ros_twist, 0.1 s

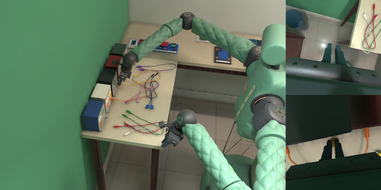R 904 -195 47, 34 0 -94, -2 -100 0, 10. L 555 377 199, 43 -1 -90, -2 -100 0, 12. Base. Camera 519 1299 1366, 11 -72 -68, -99 -16 1

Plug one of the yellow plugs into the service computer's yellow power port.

right_twist: {linear: {x: 0.025, y: 0.001, z: 0.003}, angular: {x: 0.00, y: 0.00, z: 0.00}}
right_gripper: {position: 0.000}
left_twist: {linear: {x: -0.001, y: 0.004, z: -0.001}, angular: {x: 0.00, y: 0.00, z: 0.00}}
left_gripper: {position: 0.012}
cmd_vel: {linear: {x: 0.000, y: 0.000}, angular: {z: 0.00}}
